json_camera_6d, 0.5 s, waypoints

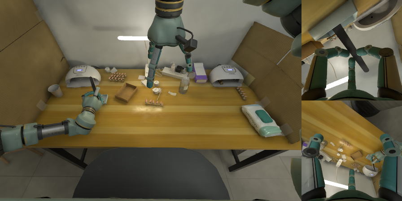R 39 -102 410, 0 63 78, -100 -1 1, 142, tips 0 -82 147, 71 41 147, -71 41 147. L -308 -51 742, -8 -65 76, -100 5 -6, 18, tips 0 21 133, 12 -7 132, -13 -8 132. Camera 631, 0 -63 -78
{"right": {"position": [0.039, -0.102, 0.410], "rotation": [-0.010, 0.778, -0.628, -1.000, -0.008, 0.006], "gripper": 0.142, "thumb": [0.000, -0.082, 0.147], "index": [0.071, 0.041, 0.147], "middle": [-0.071, 0.041, 0.147]}, "left": {"position": [-0.308, -0.051, 0.742], "rotation": [-0.003, 0.759, 0.651, -0.997, 0.048, -0.060], "gripper": 0.018, "thumb": [0.000, 0.021, 0.133], "index": [0.012, -0.007, 0.132], "middle": [-0.013, -0.008, 0.132]}}

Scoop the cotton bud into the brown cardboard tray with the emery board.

{"right": {"position": [0.039, -0.102, 0.410], "rotation": [-0.010, 0.778, -0.628, -1.000, -0.008, 0.006], "gripper": 0.142, "thumb": [0.000, -0.082, 0.147], "index": [0.071, 0.041, 0.147], "middle": [-0.071, 0.041, 0.147]}, "left": {"position": [-0.307, -0.055, 0.754], "rotation": [-0.001, 0.894, 0.448, -0.997, 0.034, -0.069], "gripper": 0.014, "thumb": [0.000, 0.016, 0.130], "index": [0.012, -0.004, 0.131], "middle": [-0.013, -0.004, 0.131]}}
